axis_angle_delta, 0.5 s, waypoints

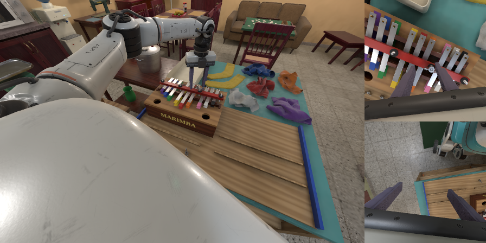R 304 -319 496, 0 0 -100, 0 100 0, 128. L 598 365 185, -1 0 -100, 77 -64 -1, 56. Base. Head 42 52. Camera 127 50 582, 46 42 -78, 67 -74 0

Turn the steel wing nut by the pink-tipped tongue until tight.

right position: 0.0 0.0 0.0
left position: -3.6 1.4 -0.1; rotation: -0.18 -0.20 0.96 2.6; gripper: 5.6
base: 0.0 0.0 0.0
head: -0.1 0.0
